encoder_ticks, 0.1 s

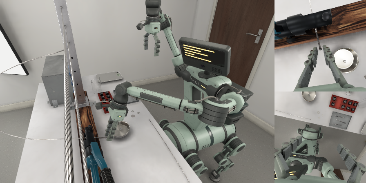R joints 163 29 -119 86 -30 109 -129, 385 -132 1131, 0 0 -100, 0 -100 0, 116. L joints 111 26 -102 75 -86 80 -132, 708 116 853, 33 0 -94, 0 -100 0, 20. Torso joints 190. Camera 791 662 1410, -32 -79 -52, -93 38 0
3908,2378,696,3025,1705,3290,576,116,3311,2344,888,2896,1073,2953,546,20,190

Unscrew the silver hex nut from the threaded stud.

3908,2382,695,3029,1704,3288,576,116,3325,2314,861,2885,1065,2971,562,20,192
